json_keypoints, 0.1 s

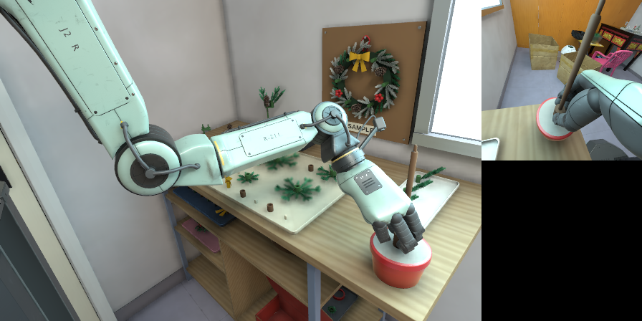R 535 -248 104, 34 -15 -93, -41 -91 0, 18, tips 20 36 149, 31 74 150, 9 74 150, -13 52 67. Camera 73 -480 521, 44 78 -44, 84 -54 -12
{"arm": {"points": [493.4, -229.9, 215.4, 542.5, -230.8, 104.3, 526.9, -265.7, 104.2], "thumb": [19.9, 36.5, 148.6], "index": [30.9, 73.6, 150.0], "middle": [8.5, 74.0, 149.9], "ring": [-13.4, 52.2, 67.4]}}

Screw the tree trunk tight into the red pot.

{"arm": {"points": [504.3, -216.6, 216.8, 543.9, -238.6, 105.1, 527.9, -255.2, 105.1], "thumb": [21.5, 47.6, 145.5], "index": [29.9, 67.6, 148.0], "middle": [7.5, 69.1, 147.9], "ring": [-13.4, 52.3, 67.4]}}
